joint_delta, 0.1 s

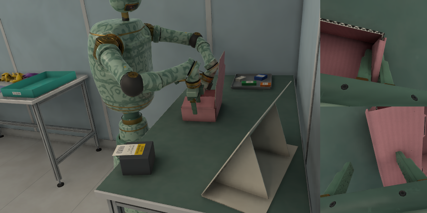R joints 70 46 -76 108 107 -92 85, 444 -156 97, -1 27 -96, -2 96 27, 80. L joints 82 26 -104 87 131 -98 90, 388 118 29, -44 0 -90, -1 100 0, 9. Torso joints 344. Base. Camera 726 -1304 595, -35 86 -38, 94 33 -12

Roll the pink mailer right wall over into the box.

R443516540483499583408506 L490493498483503498490498 B500500500
